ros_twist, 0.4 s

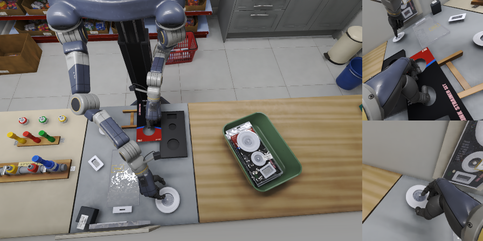R 686 148 54, 5 50 -86, 100 -1 5, 22, tips 15 21 124, 15 73 125, 6 43 74, -10 40 66, -22 39 60. L 331 74 14, 1 -19 -98, -100 -3 0, 24, tips 16 -20 107, 16 -73 108, 6 -44 72, -10 -40 64, -21 -39 58. Base. Camera 809 203 951, -45 4 -89, 5 100 2

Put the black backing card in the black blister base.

right_twist: {linear: {x: 0.000, y: 0.000, z: 0.000}, angular: {x: 0.00, y: 0.00, z: 0.00}}
right_gripper: {position: 0.022}
right_thumb: {thumb_x: 0.000, thumb_y: 0.000, thumb_z: 0.000}
right_index: {index_x: 0.000, index_y: 0.000, index_z: 0.000}
right_middle: {middle_x: 0.000, middle_y: 0.000, middle_z: 0.000}
right_ring: {ring_x: 0.000, ring_y: 0.000, ring_z: 0.000}
right_little: {little_x: 0.000, little_y: 0.000, little_z: 0.000}
left_twist: {linear: {x: 0.000, y: 0.000, z: 0.012}, angular: {x: 0.00, y: 0.00, z: 0.00}}
left_gripper: {position: 0.021}
left_thumb: {thumb_x: 0.000, thumb_y: 0.000, thumb_z: 0.000}
left_index: {index_x: 0.000, index_y: 0.003, index_z: -0.001}
left_middle: {middle_x: 0.000, middle_y: 0.000, middle_z: -0.005}
left_ring: {ring_x: 0.001, ring_y: -0.001, ring_z: -0.003}
left_little: {little_x: 0.000, little_y: -0.001, little_z: -0.002}
cmd_vel: {linear: {x: 0.000, y: 0.000}, angular: {z: 0.000}}
